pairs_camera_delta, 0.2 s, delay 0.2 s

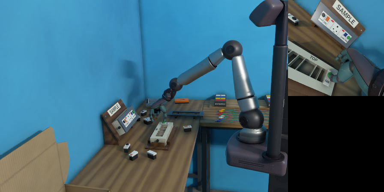R 82 139 1636, 8 96 27, -96 0 28, 37, tips 14 10 124, 15 81 125, 6 44 74, -10 40 66, -21 39 60. Base. Camera 1465, -7 -96 -28

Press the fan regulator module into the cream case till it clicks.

position x=-18 y=-31 z=+47 rotation rx=+4.5 ry=-9.7 rz=-2.6 grip=-2 thumb thumb_x=+3 thumb_y=+3 thumb_z=+2 index index_x=+0 index_y=+3 index_z=+0 middle middle_x=+0 middle_y=+0 middle_z=+0 ring ring_x=+0 ring_y=+0 ring_z=-1 little little_x=+0 little_y=+0 little_z=+0 | base forward=+0 left=+0 turn_left=+0.0
